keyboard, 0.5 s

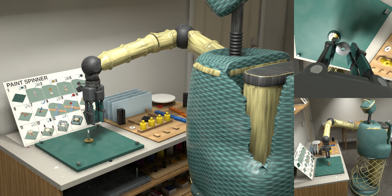R -230 608 1688, 1 100 -1, 71 0 70, 37. Base. Camera 731, 0 29 96, 100 1 0

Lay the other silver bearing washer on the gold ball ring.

> a40 f5 s10 x6
